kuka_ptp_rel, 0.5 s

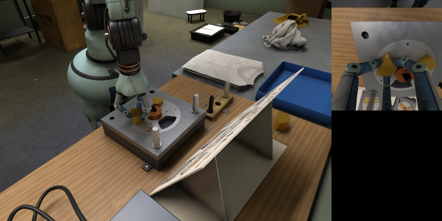R joints 20 15 133 7 25 -93, 308 -117 98, -1 0 -100, 38 92 0, 35, tips 0 -23 145, 22 13 146, -24 14 146. Torso joints 272. Base. Camera 775 -408 533, -58 52 -62, 68 73 -3

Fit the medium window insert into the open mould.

PTP_REL {A1 -0.10, A2 1.66, A3 0.19, A4 0.46, A5 -1.84, A6 -0.41}
GRIP(19.9)
